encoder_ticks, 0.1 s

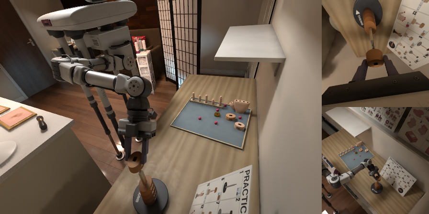R joints 81 107 -94 100 -111 81 -91, 734 -386 285, 24 -55 -80, 92 40 0, 45. Torso joints 663. Base. Camera 1012 -512 680, -57 56 -60, 76 63 -14
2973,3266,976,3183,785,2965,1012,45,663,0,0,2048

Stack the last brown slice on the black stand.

2973,3256,963,3195,768,2956,1028,35,663,0,0,2048
